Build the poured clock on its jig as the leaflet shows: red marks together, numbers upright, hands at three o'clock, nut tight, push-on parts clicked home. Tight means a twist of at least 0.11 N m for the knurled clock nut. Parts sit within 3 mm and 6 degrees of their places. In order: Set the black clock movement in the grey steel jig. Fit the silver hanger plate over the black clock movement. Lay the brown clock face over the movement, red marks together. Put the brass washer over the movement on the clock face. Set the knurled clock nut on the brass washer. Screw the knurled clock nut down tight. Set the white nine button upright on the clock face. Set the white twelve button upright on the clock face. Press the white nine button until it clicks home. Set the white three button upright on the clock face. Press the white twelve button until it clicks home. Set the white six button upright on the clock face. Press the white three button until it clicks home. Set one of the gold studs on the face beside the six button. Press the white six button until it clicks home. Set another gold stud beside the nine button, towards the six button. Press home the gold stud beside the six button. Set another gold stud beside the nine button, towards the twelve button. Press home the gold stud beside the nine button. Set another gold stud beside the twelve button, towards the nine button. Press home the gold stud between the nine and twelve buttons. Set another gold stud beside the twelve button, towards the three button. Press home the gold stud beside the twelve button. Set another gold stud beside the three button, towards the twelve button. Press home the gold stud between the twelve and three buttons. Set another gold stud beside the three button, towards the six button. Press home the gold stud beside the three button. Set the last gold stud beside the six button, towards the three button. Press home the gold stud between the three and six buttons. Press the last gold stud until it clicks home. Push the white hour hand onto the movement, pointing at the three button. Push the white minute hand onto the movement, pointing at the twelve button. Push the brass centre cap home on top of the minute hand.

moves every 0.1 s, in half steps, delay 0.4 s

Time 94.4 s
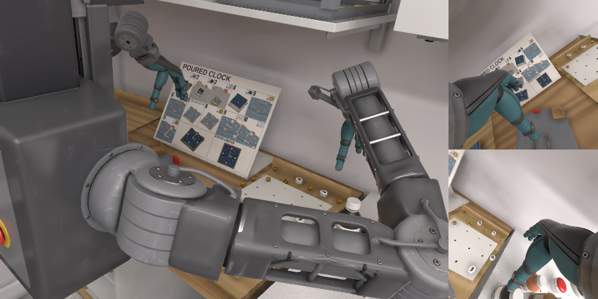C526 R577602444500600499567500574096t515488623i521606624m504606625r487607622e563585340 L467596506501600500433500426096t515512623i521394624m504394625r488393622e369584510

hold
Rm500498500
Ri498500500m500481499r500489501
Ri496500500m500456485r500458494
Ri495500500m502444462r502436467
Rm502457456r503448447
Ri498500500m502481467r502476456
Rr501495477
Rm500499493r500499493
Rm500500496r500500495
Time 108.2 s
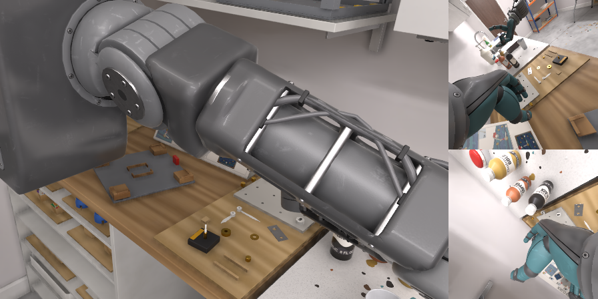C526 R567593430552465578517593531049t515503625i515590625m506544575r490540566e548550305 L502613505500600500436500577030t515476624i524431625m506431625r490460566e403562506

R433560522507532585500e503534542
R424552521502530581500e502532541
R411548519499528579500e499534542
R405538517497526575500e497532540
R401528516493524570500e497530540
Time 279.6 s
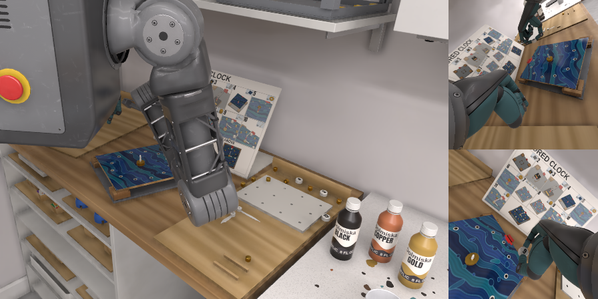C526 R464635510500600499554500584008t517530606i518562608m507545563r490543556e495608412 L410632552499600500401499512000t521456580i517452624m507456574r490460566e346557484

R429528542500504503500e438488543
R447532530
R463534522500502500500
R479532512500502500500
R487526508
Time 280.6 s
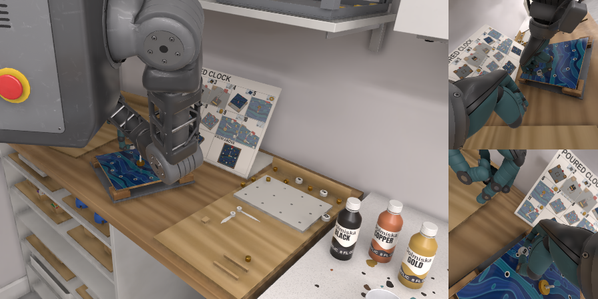C526 R433647529500600500560500580008t517530606i518562608m507545563r490543556e477603438 L410632552499600500401499512000t521456580i517452624m507456574r490460566e346557484

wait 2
R500502500500508500500
R500506500500516500500
R497506500500516500500
R500504500500510500500
R500504500500506500500
R500506500
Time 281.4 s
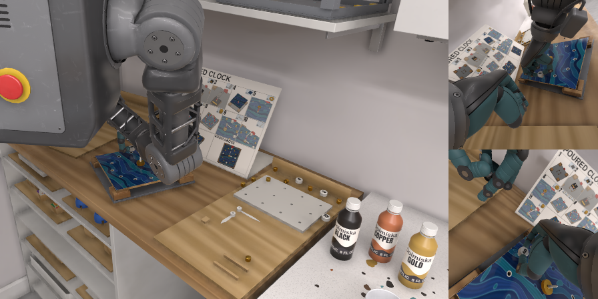C526 R433648529500600500561500579008t517530606i518562608m506545563r490543556e476603438 L411632552499600500401499512000t521456580i517452624m507456574r490460566e346557484

R500506500
R502506501
hold
hold
hold
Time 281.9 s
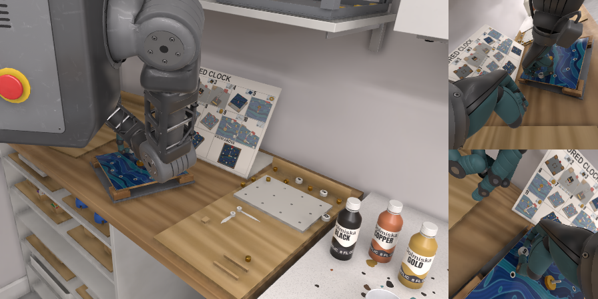C526 R433650529500600500568500573008t517530606i518562608m506545563r490543556e473602439 L410632552499600500401499512000t521456580i517452624m507456574r490460566e346557484

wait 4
Rt500501499i500497499
R500502500t499500500i500499500
Rt500498500i500502500
R501498498t500495501i500504500
R502486497500498500500t500491500i499509499m500499503r500499502
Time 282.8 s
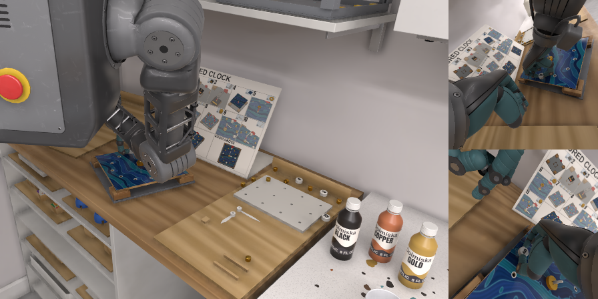C526 R433650529500600500568500573008t517530606i518562608m506545563r490543556e473602439 L410632552499600500401499512000t521456580i517452624m507456574r490460566e346557484

R504472495m500499507r500499505
R506462492500494500500t500497499m500498507r500499505
R514456485500488500500i500501500m500499507r500499506
R524456475500482500500m500500505r500499505
R531458466500478500500t500501500e561510476
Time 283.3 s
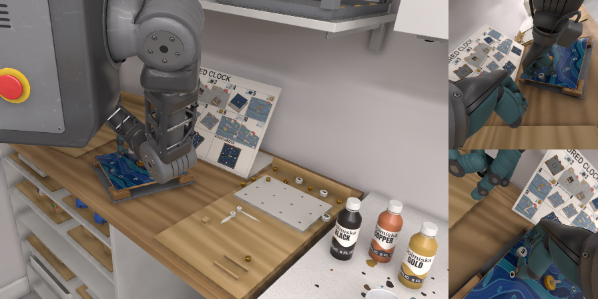C526 R433649529500600500568500574018t517524607i517569608m507544564r490542557e474602439 L410632552499600500401499512000t521456580i517452624m507456574r490460566e346557484

R537464458500472500500m500501502
R543468452500466500500r500500501
R550474447498464499500
R553478442498462499500
R553482440500458500500
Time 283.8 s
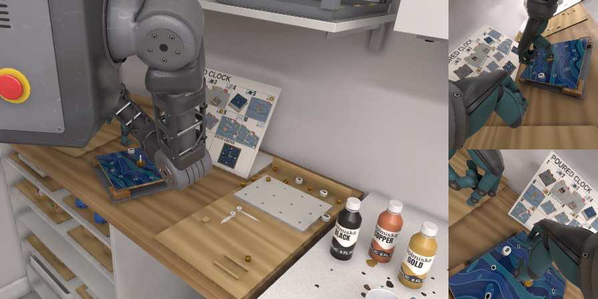C526 R438638523500600500557500582020t517522606i517571608m506543573r490540565e482604435 L410632552499600500401499512000t521456580i517452624m507456574r490460566e346557484

R554486438499458502500
R553490440499460502500
R552492444500462500500e601454448
R548496446500462500500
R548496449500464500500
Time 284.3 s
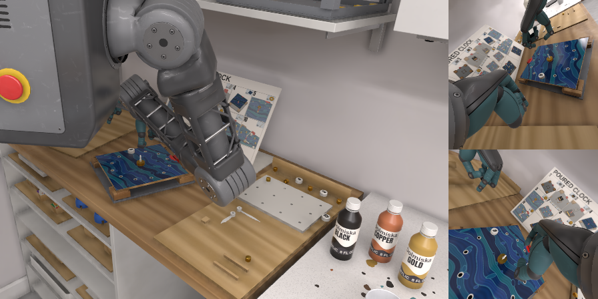C526 R451632508500600500525500597020t517523606i517571608m506544574r490540566e505604422 L410632552499600500401499512000t521456580i517452624m507456574r490460566e346557484

R544498451500466500500
R539500454498470499500
R533500462497474500500
R526500469499480502500
R520502477500486500500
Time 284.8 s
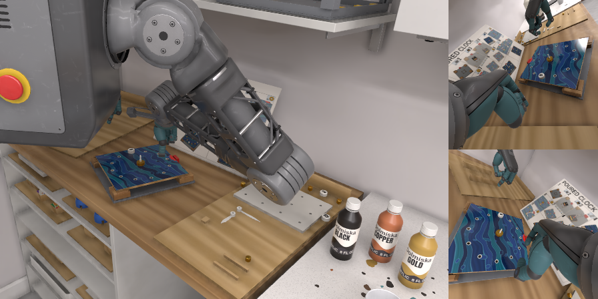C526 R464630494500600500492500600020t517523606i517571608m506544574r490540566e530592408 L410632552499600500401499512000t521456580i517452624m507456574r490460566e346558484

R514502485500490500500
hold
hold
hold
R500500500 B500500499
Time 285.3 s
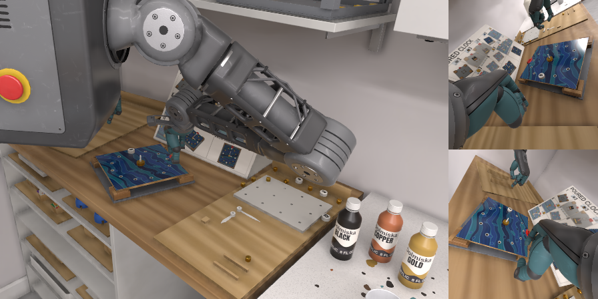C526 R471630485500600500473500596020t517523606i517571608m506544574r490540566e544576401 L411632552499600500401499512000t521456580i517452624m507456574r490460566e346557484

B500500489
B500500471
B500500454
B500500446
B500500449
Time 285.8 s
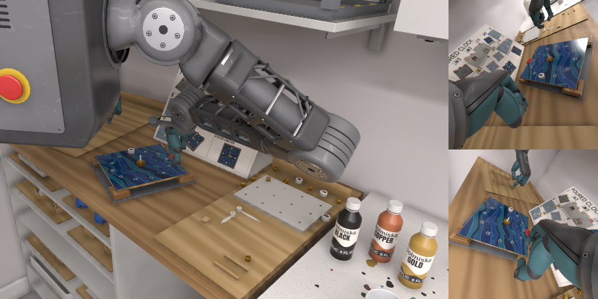C526 R472630485500600500472500596020t517523606i517571608m506544574r490540566e546574400 L411632552499600500401499513000t521456580i517452624m507456574r490460566e346558484

B500500462
B500500482
hold
hold
hold
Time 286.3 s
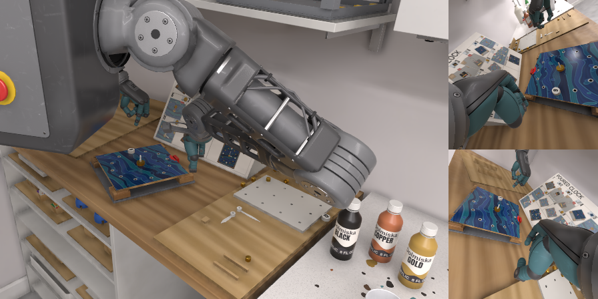C526 R485630475500600500488500599020t517523606i517571608m506544574r490540566e545574381 L436632551499600500404499528000t521456580i517452624m507456574r490460566e359558493

hold
hold
hold
R508498499500496500500 L497498490498498496500
R517498498500490500500 L491496478497498490500
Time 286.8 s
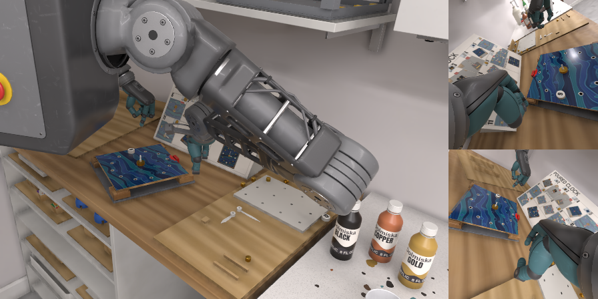C526 R486630474500600500489500599020t517523606i517571608m506544574r490540566e544574377 L438632550499600500405499530000t521456580i517452624m507456574r490460566e362557495

R525498496500482500500 L484498465496496482500
R532498494500476500500 L482502454495494476500
R542498494500470500500 L476512442492492471500
R550500493500466500500 L476522435491492468500
R553502492500464500500 L478538443493492472500e434544461
R553502492500462500500 L482546457496494479500
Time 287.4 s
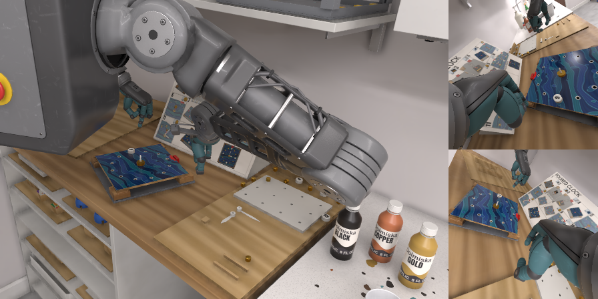C526 R489630473500600500483500599020t517523606i517571608m506544574r490540566e548569377 L437632546506600499404506528000t521456580i517452624m507456574r490460566e354559495

R552500494500466500500 L491546476497496488500
R546500495499470502500 L497538488498498493500
R542502494499472502500 L500520497
R541502496500472500500
R543504492500470500500
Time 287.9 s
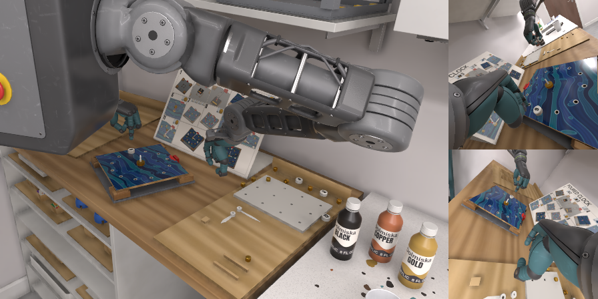C526 R501630471500600500454500589020t517523606i517571608m506544574r490540566e557547379 L432639532529596494407529521000t521456580i517452624m507456574r490460566e335569486

R548504493500466500500 L500500500
R556504492500458500500
R566506492500452500500
R573506489500448500500
R574508488500446500500
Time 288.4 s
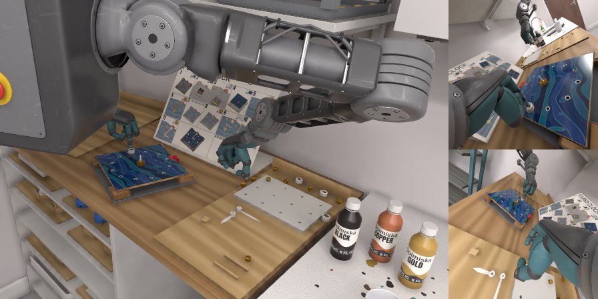C526 R513631470500600500433500574020t517523606i517571608m506544574r490540566e559538381 L432644531532595494407532520000t521456580i517452624m507456574r490460566e335573484

R574508488500448500500
R574510491500448500500
R576512489498448499500
R576514489498446499500
R578516489498446499500
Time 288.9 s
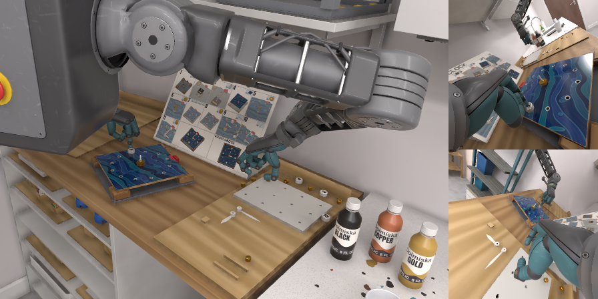C526 R530632467500600500409500541020t517523606i517571608m506544574r490540566e558543381 L432644530531595494407532520000t521456580i517452624m507456574r490460566e335573484

R578520489500446497500
R578522489500446497500
R577524487500446497500
R573528489498450499500
R567532490500454497500
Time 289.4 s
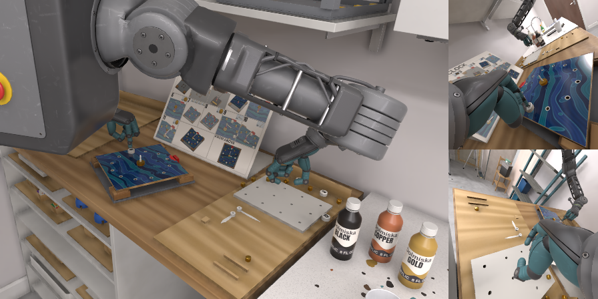C526 R549635464499600500400499496020t517523606i517571608m506544574r490540566e555558389 L432644530531595494407532520000t521456580i517452624m507456574r490460566e335573484

R553536492500462497500
R541536496500472497500
R524532498498482496500
R514526498
R507516498500496497500
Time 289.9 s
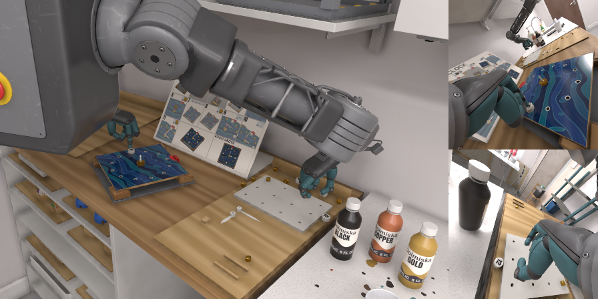C526 R568642461498600500412499453020t517523606i517571608m506544574r490540566e551565403 L432644531531595494407532520000t521456580i517452624m507456574r490460566e335573484

hold
hold
hold
R500500500
hold
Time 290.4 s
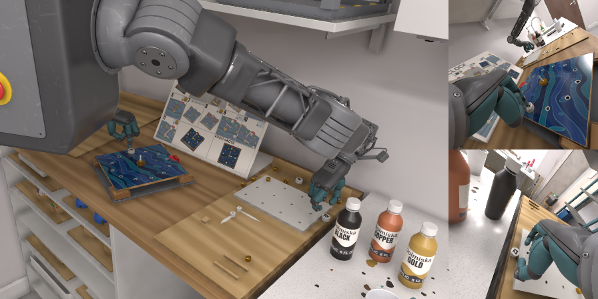C526 R574649460500600499420499441020t517523606i517571608m506544574r490540566e548568411 L432644530531595494407532520000t521456580i517452624m507456574r490460566e335573484

hold
R499508494 L500504500
R498516489500502500500 L499506502
R501524486 L500506500
R501526488
R502524491 L500500500
R502518494
hold
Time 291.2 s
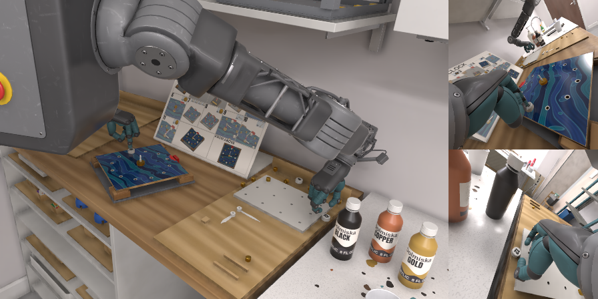C526 R574650459500600500420500441020t517523606i517571608m506544574r490540566e547568410 L432644531531595493407532520000t521456580i517452624m507456574r490460566e336573484

R500502500
hold
hold
hold
hold
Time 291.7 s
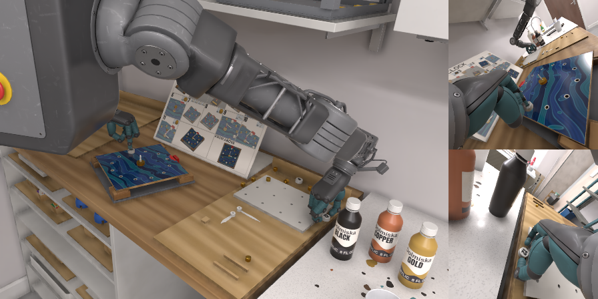C526 R575655457500600499419500441020t517523606i517571608m506544574r490540566e546570411 L432645531531595494407532520000t521456580i517452624m507456574r490460566e336573484

hold
R500502500t501505500i501495500
hold
Ri500495500
Ri500495500
Rt500501500i500495500
Rt499497500i500495500
Rt499496500i500495500
Rt500501500i500499500
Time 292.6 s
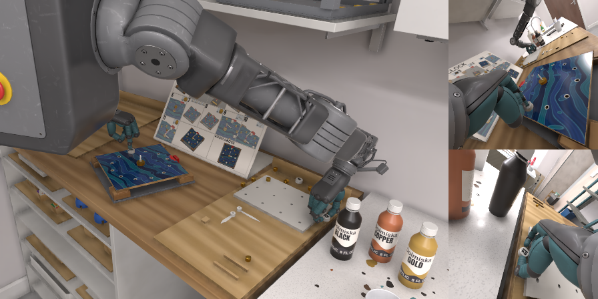C526 R574656457500600500419500441013t517527606i518566608m506544574r490540566e546570411 L432644531531595494407532520000t521456580i517452624m507456574r490460566e336573484

Rt501505499i501498498m500500498r500500498
Rt501507498i501497498m500500497r500500497
Rm500500497
Rt500504499i501495498m500500497r500500497
Rm500500497r500500497 L500502500
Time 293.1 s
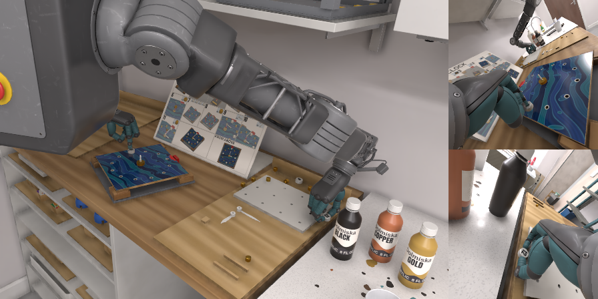C526 R574656457500600500419500441012t517525606i518560608m507544574r490540566e546570411 L432644531531595494407532520000t521456580i517452624m507456574r490460566e336573484

R497492500i500495498m500500497 L498506499
R496482502m500500497r500500497 L497514498
R484474508500506500500 L495522494i500502500
R470472517500512500500m500500497r500501497 L492532491
R446472529500520500500 L488540489i500501500
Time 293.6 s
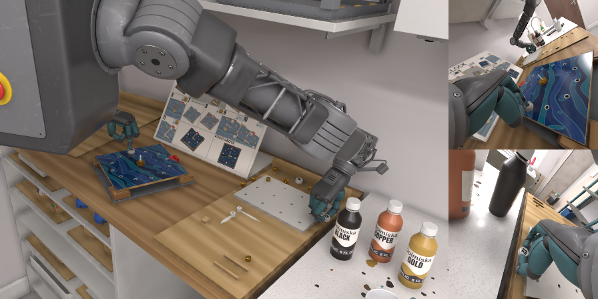C526 R575655457500600500419500441008t518530607i519562608m507544570r490541562e546570411 L432645531531595494407532520000t521456580i517452624m507456574r490460566e336574484

R424474541500528500500m500500497r500501498e507498478 L487544488i500499500
R410478547499534502500e503500480 L485546486
R406482549499536502500t499503498m500501498r499501499 L488544489i500502500
R402486551502538501500 L496536489
R400488553502538501500 L503524492i501507498
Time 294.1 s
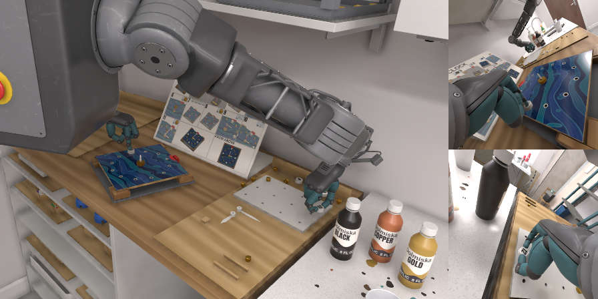C526 R568649461501600500415500447008t518530607i518562608m507544565r490541558e548569406 L431645531533594494408534520000t521456580i517452624m507456574r490460566e336575483

R400490553500538500500 L508510496i501505498
R399492555499538502500 L508500499i501504499e507488510
R399496555500538503500 L506490499i501503499
R401496556502538501500 L503480500i500501500
R401498556500538500500 L500468503500500503500
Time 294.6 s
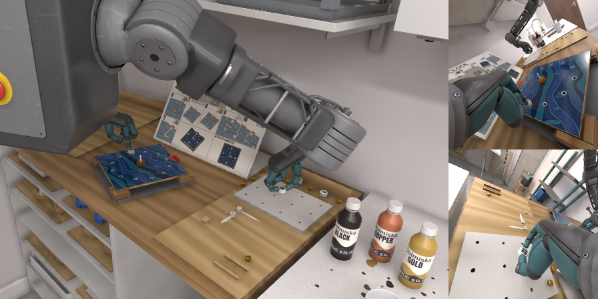C526 R544645475501600500403501477009t517530607i518562608m507545563r489542556e548571403 L430646531533594493408534520000t521456580i517449625m507456574r490460566e335575483

R401500556500536500500 L500458507502498507500i499498501
R400500557502536501500 L498454516502494514500
R400500557502538501500 L499456524503490522500
R400502557500538500500 L501466528504488528500
R401504556500538500500 L502474531504486528500
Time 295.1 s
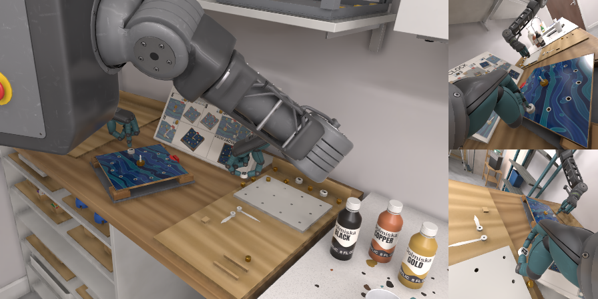C526 R518644490500600499400500510009t517530607i518562608m507545563r489542556e543577405 L432642531531595493407532520000t521456580i518454624m507456574r490460566e335572485

R400504557502538501500 L501484528504486525500e520454527
R401506556502538501500 L501492526503490522500
R405508554500536500500 L500498517502492517500
R410508550500534500500 L499500512502494511500
R423510543501530498500
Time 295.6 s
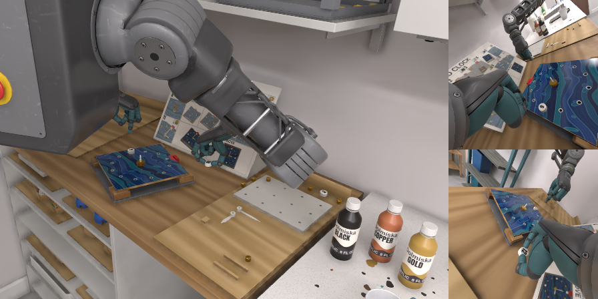C526 R493644505500600499409501542009t517530607i518562608m507545563r489542556e534585412 L431632537513599498402513512000t521456580i517452625m507456574r490460566e335561490

R436512535501524498500 L500500503499500502500
R456514525500516500500
R471512516502510501500
R487508508
hold
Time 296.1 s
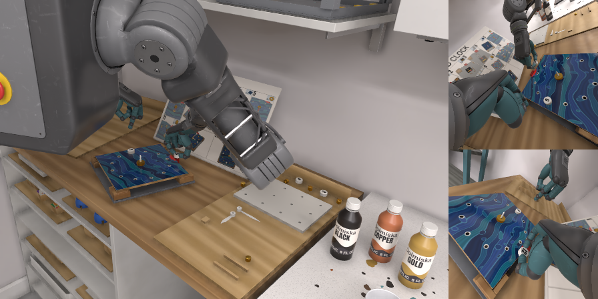C526 R469646518500600499426500567009t517530607i518562608m507545563r489542556e521592421 L431631541500600501400500506000t521456580i517452625m507456574r490460566e339555494

hold
hold
hold
hold
hold
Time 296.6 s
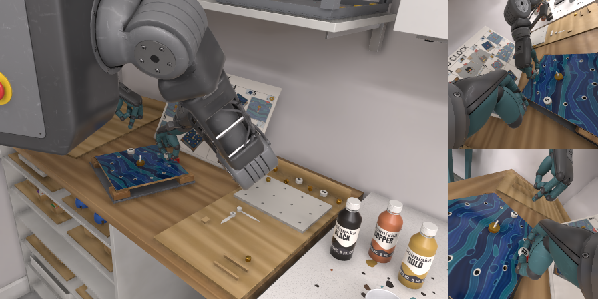C526 R462648522500600500432500573009t517530607i518562608m507545563r489542556e515594424 L431631541500600500400500506000t521456580i517452625m507456574r490460566e339555494

R502502501500504500500
R502506501500506500500
R500508500
R500508500
R500508500
R500506500
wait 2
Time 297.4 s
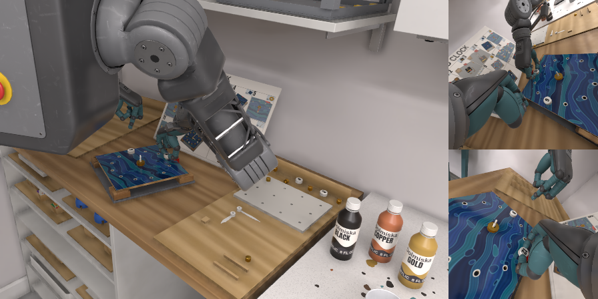C526 R463649522500600500434500575009t517530607i518562608m507545563r489542556e515595423 L430631541500600500400500506000t521456580i517452625m507456574r490460566e339555494

hold
hold
hold
hold
hold
R500502500t500501499i501497499
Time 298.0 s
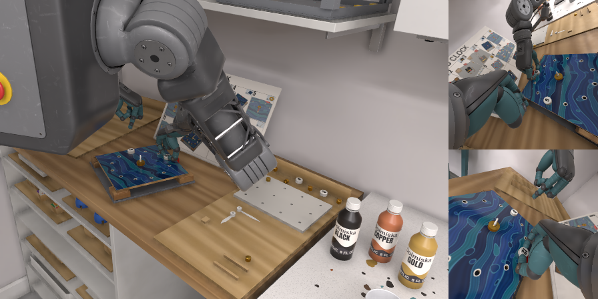C526 R463650522500600500434500575009t517530607i518562608m507545563r489542556e515595423 L430631541500600500400500506000t521456580i517452625m507456574r490460566e339555494

Rt499500500i500499500
Rt500498500i500502500
R500498500t499495501i499504500
R501486498t500492501i499509499m500499503r500499502
R503468500t500493500m500499507r500499505
R511448498t500498499i499505500m500498507r501498506
R518436496501498498500i500501500m500499507r501498506
R536436489501496498500m500500505r501499505
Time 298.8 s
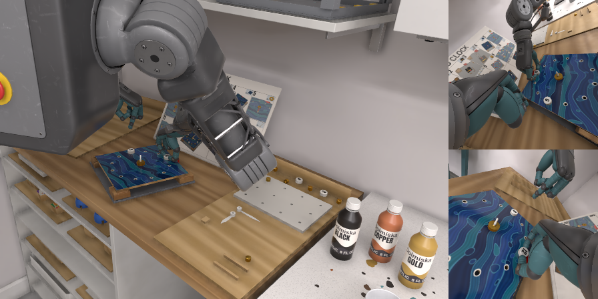C526 R463650522500600500434500575012t517528607i518564608m507545563r489542556e515595423 L431631541500600500400500506000t521456580i517452625m507456574r490460566e339555494

R546446485501494498500
R549464484501494498500
R538482489m500500501r500500501
R520496493500496500500
R507500498
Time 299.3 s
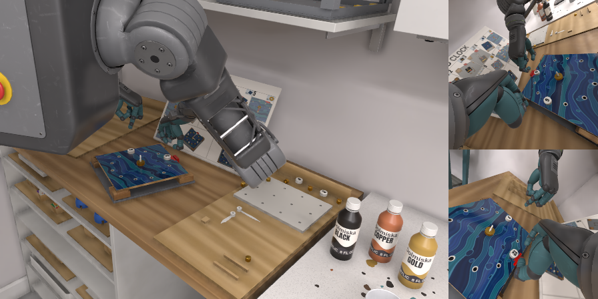C526 R466638521501600501433500574019t517523607i517571608m507543572r490540564e520592422 L430631541500600500400500506000t521456580i517452625m507456574r490460566e339555494

L500500500
hold
hold
Rt501498504i499503506
Rt501489513i498514515
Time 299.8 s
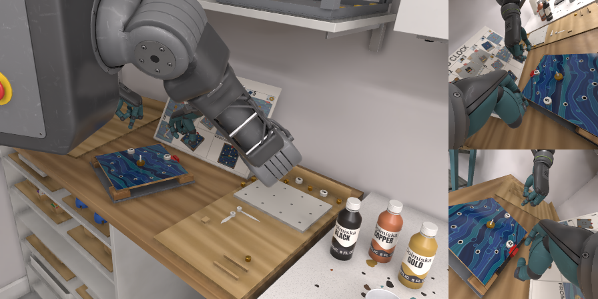C526 R474633518501600502430500571019t517523607i517571608m507543574r490540566e526589419 L431631541500600500400500506000t521456580i517452625m507456574r490460566e339555494

Rt501476517i498527516
Rt499470512i500529509
Rt500475504
Rt498487500i501508499
Rt498494499
hold
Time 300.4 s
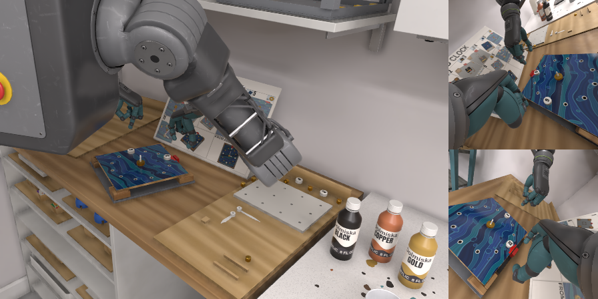C526 R474633519501600502430500571046t518507622i514592624m507543574r490540566e526589420 L431631541500600500400500506000t521456580i517452625m507456574r490460566e339555494

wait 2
R514498495t500505502i500490502 L510498493500500497500
R529496492501498498500t500512502i500483502 L525494484500498493500
R549496484501494498500t500512501i500484501 L543496472500498487500
R560496480501492498500t500512501i500489500 L556498465499498482500
R582498474502490497500t500507500i500490500 L570504457500496477500e512526494
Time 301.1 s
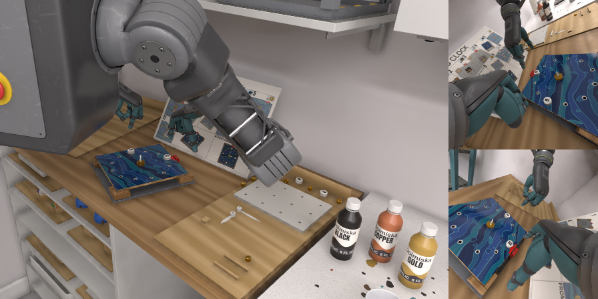C526 R474633519501600502430500571072t515488623i515605624m507543574r490540566e526589420 L431631541500600500400500506000t521456580i517452625m507456574r490460566e339555494

R596500469504488495500i500488500 L579510451499496474500e516530492
R604502468505488496500t500502498i500489500 L583522449499496474500
R605504466504488498500t500507499i500489500 L579532451501496476500
R607504467502488497500t500510500i500495500 L562542461500496480500
R607504467502486497500t500511500i500496500 L542546474501498486500
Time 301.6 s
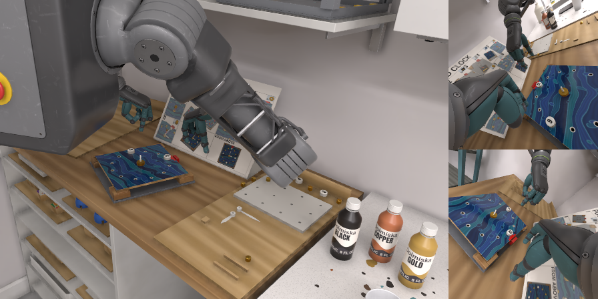C526 R487632514503600503426500568046t515504627i515585626m507543574r490540566e533586414 L442631534512599500401512504000t521456580i517452625m507456574r490460566e340559493

R607504467505486496500t500511500 L522544487
R605506466505486496500t500510500 L510534493501500496500
R605508466504488498500t500501499i500496499 L502520497
R604508468504488498500t500505499i500492498m500500497r500501498
R607508467504488495500t500501500i500498500m499500500r499500500
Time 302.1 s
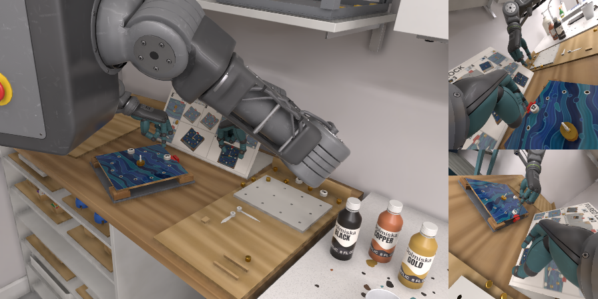C526 R515633506505600507419500559030t515513625i516572626m507543574r490540566e543578403 L460639523531595500405531501000t521456580i517452625m507456574r490460566e347571488

R607510467504486495500t500506499i500497499m500500499r500500499e512480494
R605514466504486498500t499502501i499505501m500500502r500500501e509484502
R605514466504488498500r500500501
R601516468505488496500
R594518471505488496500
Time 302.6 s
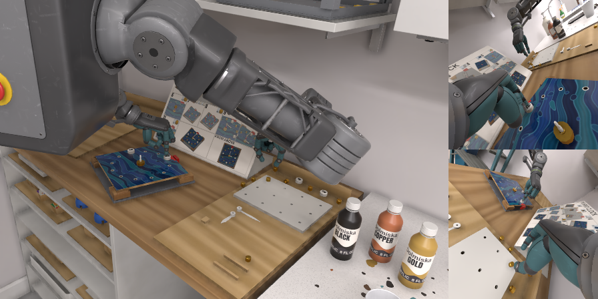C526 R542635497507599512413500549018t516522624i516565624m506543572r490541565e548572396 L462644522533595500405533501000t521456580i517452625m507456574r490460566e349575486

R584520475504490498500
R571522478502492497500
R552524484501494498500
R538522489501494498500
R523520492
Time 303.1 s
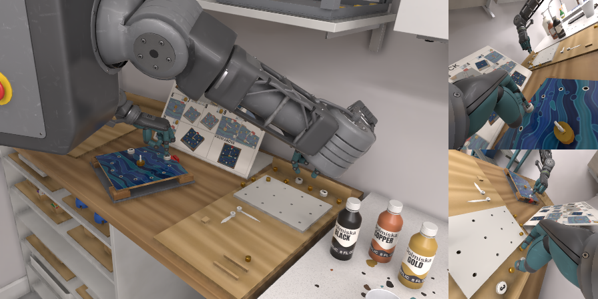C526 R568638489507598517408500539018t515524625i515570625m507543574r490540566e549570399 L462644522532595501405532501000t521456580i517452625m507456574r490460566e349575486

R514518495
R504512498 L500500500
hold
hold
hold
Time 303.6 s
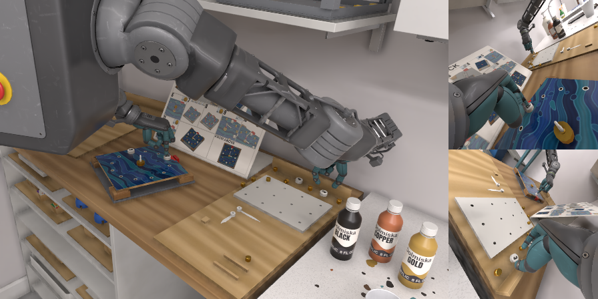C526 R581644485507598520406499534018t515524625i515570625m507543574r490540566e547570407 L462643522532595501405532501000t521456580i517452625m507456574r490460566e349575486

hold
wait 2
R498508503 L499504502
R495518506 L499506502
R494524508
R496524509 L500502500
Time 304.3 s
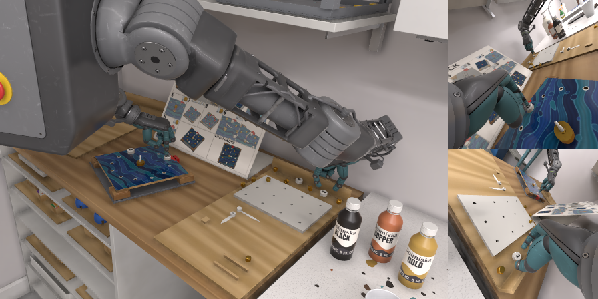C526 R582645485507598519406500534018t515524625i515570625m507543574r490540566e547571408 L462643522532595500405532501000t521456580i517452625m507456574r490460566e349575486

R498520506
R499516504
hold
R500504503
hold
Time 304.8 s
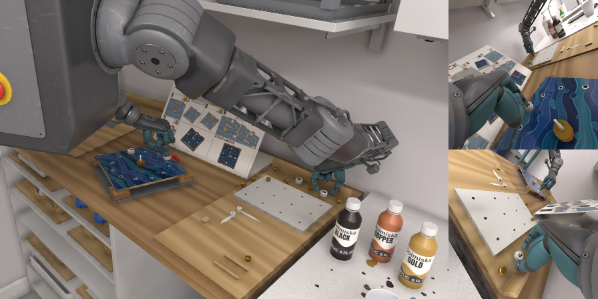C526 R581650486507598519406500534018t515524625i515570625m507543574r490540566e545572412 L462644522532595500405532501000t521456580i517452625m507456574r490460566e349575485

R500500500500498500500
hold
hold
hold
R500502500t500507500i500495500
